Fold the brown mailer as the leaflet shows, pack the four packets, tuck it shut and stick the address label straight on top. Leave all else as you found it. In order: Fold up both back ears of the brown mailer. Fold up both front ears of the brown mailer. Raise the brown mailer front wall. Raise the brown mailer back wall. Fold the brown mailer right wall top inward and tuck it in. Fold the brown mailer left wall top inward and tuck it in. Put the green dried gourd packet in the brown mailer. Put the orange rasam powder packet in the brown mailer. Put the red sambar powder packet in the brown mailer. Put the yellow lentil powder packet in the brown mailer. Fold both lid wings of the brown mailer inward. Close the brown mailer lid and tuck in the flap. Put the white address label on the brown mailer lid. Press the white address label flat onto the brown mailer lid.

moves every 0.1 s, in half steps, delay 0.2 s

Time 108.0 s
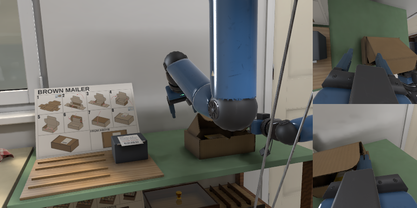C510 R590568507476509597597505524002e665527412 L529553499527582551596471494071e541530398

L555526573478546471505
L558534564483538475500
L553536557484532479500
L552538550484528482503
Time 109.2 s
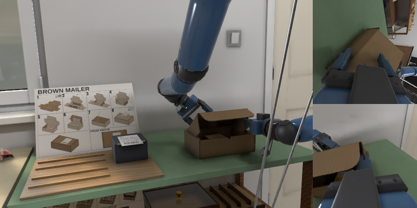C510 R590568507476508597597505524002e665527412 L556573522572569497562433460085e530509449

hold
hold
R499502501499500501520
hold
hold
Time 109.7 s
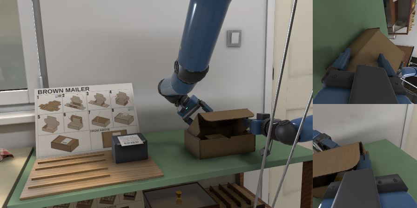C510 R590568507476508597597506524002e665527412 L556573522572569497562433459085e531510449

hold
R500498500
hold
R505498486
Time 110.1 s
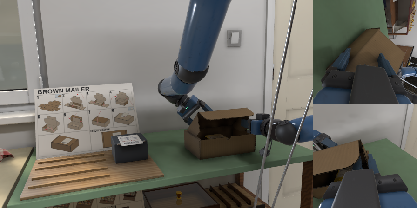C510 R590569507476509597597506524022e665527412 L556573522572569497562433460085e531510449

R512494456
R525490449490502496497
R540488470467508491500
R549484489453510488500
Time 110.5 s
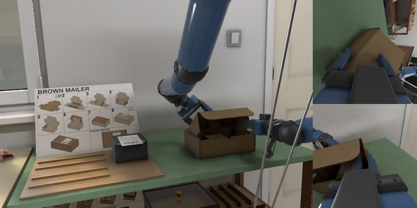C510 R593567500476512596597505523022e672525411 L556573522572569497562433460084e530510449

R542474494449508492500
R530462492449502498492
R520454491451498502500
R495442485454492511489
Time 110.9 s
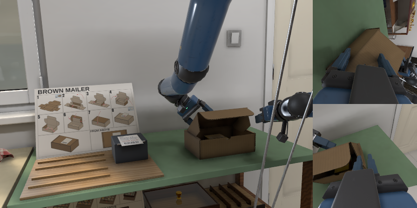C510 R602562498482548586598508516011e678521402 L556573522572569497562433460085e530510449

R456424471458484526500
R416434463467480535500
R389470462474482530500
R375500463478486526500
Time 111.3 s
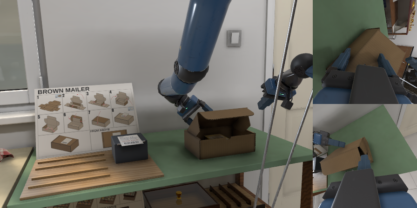C510 R597548493468566568595526519000e673522398 L556573522572569497562433460084e530510449

R371514464481488523500
R385516467482488519500
R409514473485490516500
R445510483490494510500
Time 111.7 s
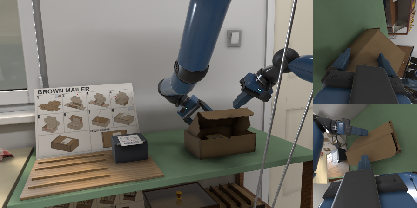C510 R571548486449567554585547523000e666526410 L556573522572569497562433460085e530510449

R476504491
hold
hold
hold
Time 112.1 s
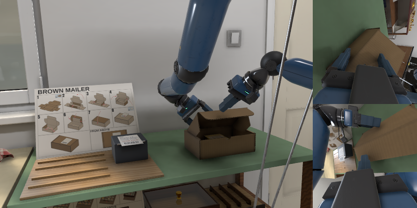C510 R560549483443567548582553523000e660528415 L556573522572569497562433460085e530510449

hold
R499516507
R496530513
R496532513 L501500501
R496530507
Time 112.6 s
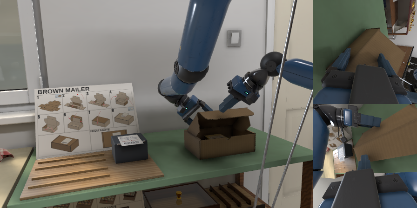C510 R560552484443567548582553523000e660528415 L556573522572569497562433460085e530510449

R496540490
R492550473
R493544485
R493530507 L499502499
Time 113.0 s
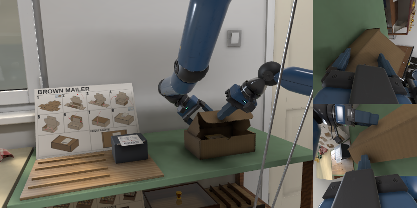C510 R559560484443567548582553523000e661528415 L557574522572569497562433460084e531510449

R492524520 L500504500
R493522521 L500508500
R495522517 L500512500
R497524511 L500514500
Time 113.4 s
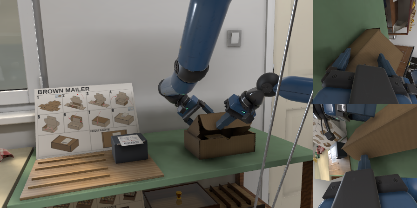C510 R558566485443567548582553523000e660528416 L557574522572569497563433459084e531509449

R503526506 L501518499
R507528501 L500520497
R510524498 L500522497
R511516497 L500522497
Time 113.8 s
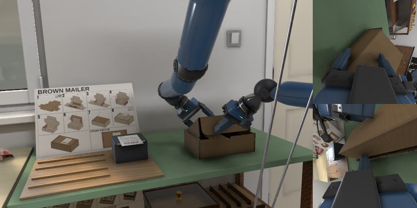C510 R557572487443567548582553523000e658529416 L556577522572569498562433459085e530508451

R506508500
hold
hold
hold
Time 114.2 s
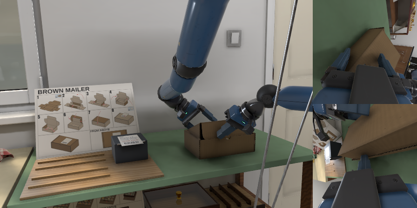C510 R559575486443567548582553523000e659528415 L556578522573568497562433459086e529506453

L501516499
R500494500 L501518501
R506476491 L501518501
R511456486
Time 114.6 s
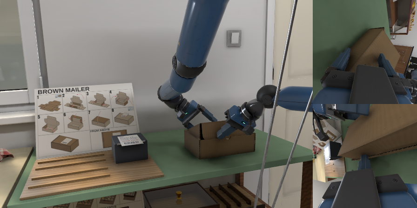C510 R559575486443567548582553523000e659528415 L556579522573568497561432459086e529506453

R515436495
R517428517
R515450548
R510478571 L500502500
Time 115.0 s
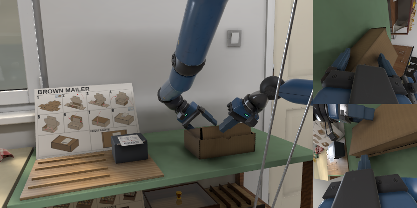C510 R561566484443567548582553523000e662528414 L556580522573568497561432460086e529505454

R507504571 L490480504500500503500
R507522556 L476454507501498501496
R506536525 L451430502504492499500
R506544497 L428426489507482496490
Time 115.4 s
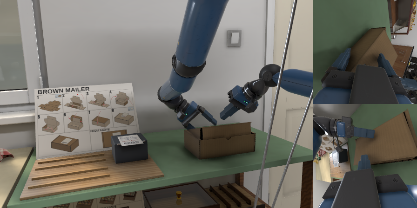C510 R564560497443567547582553523000e656529415 L556579523573569497562433460084e529506453

R505546486 L403446479511468488500
R503542489 L388472469511458483493
R501538493 L386484457510454479500
R501530496 L393488444507456476493
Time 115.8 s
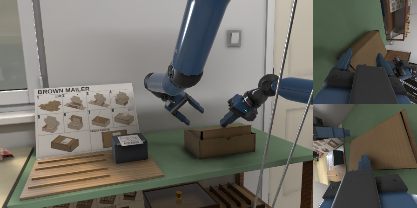C510 R565570499443567548581553523000e655529415 L537564521575565515565432467068e523516437

R500518497 L401490430505458472500
R501502499 L407490421505458472492
R507478507 L414492414505456469500
R513458518497498497500 L416494411505452466491
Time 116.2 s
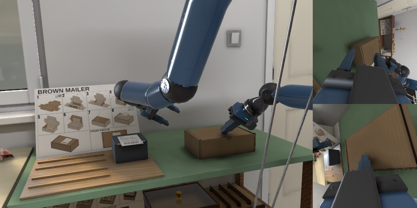C510 R565575499443567548582553523000e656529415 L516562510576551539561422483060e519521424

R519460532481492485500 L419498408505450463500
R522470543466484469500 L422504405506448462492
R522482549458480463500 L429510401508446457500
R523490548455478460500 L437516398511448455494
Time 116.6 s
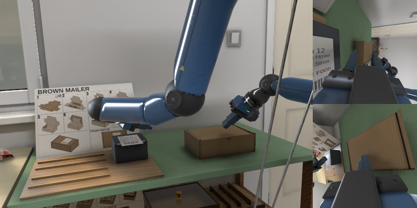C510 R569568503447575539585549522000e648530422 L495560488565528570540408500037e524527404

R525490546454478458500 L453530405512456456500
R523488542458478460500 L469546420512468462500
R520488534465482467500 L485556452507482476500
R515490525476488476500 L495554485
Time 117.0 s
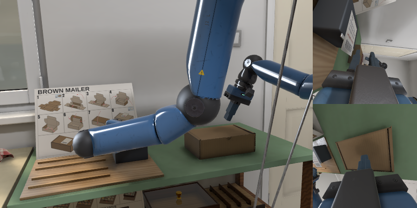C510 R574565513468595503592531523000e632525448 L483566468542505591507400502029e528528396

R507496513487494487500 L500534500
R503498503 L500512500500500500500
hold
hold
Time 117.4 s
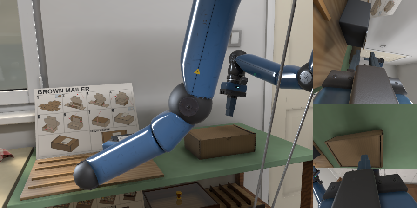C510 R577564518482597486594521527000e627521458 L481575464537500593500400500029e523527397

hold
hold
L495502517500500500496
L491500533500500500495
